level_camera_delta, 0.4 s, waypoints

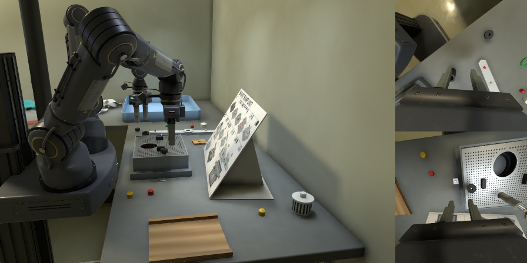R -83 312 902, 0 100 0, -15 0 99, 33. L -260 353 1312, 0 100 -1, 49 1 87, 45. Base. Camera 451, 0 30 95, 100 -1 0

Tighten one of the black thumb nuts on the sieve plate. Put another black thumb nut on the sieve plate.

R479501522500417500500 L464520593500419500500 B500500500
